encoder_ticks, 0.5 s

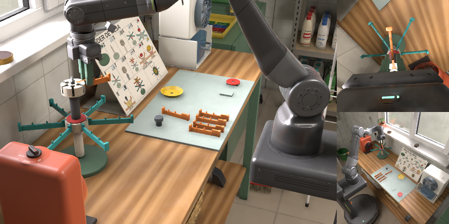R joints -22 46 54 0 81 142, 661 174 273, 0 0 -100, -86 51 0, 18. Torso joints 537. Base. Camera 2 1255 859, 31 -82 -49, -94 -35 1
1796,2566,2658,2048,2966,3669,18,537,0,0,2048

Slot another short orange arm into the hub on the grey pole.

1807,2496,2708,2047,2986,3516,18,537,0,0,2048
